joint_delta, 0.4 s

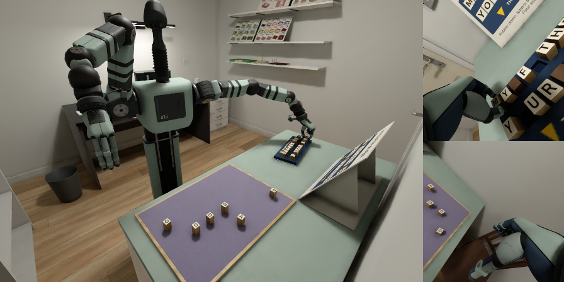R joints 164 -13 -38 114 -39 -18 -2, 483 -291 303, 0 0 -100, 100 0 0, 81, tips 13 -10 103, 18 89 104, 3 90 105, -11 90 102. L joints 127 86 30 48 35 -21 -93, 373 746 42, -2 4 -100, -93 -38 0, 7, tips 14 -25 104, 14 -52 105, 6 -38 53, -8 -36 47. Torso joints 691. Base. Camera 992 -296 561, -77 46 -45, 52 86 -1

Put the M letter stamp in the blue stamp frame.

L481497493501475492519493t502485495i502516494m500500501r500500500 B500500500
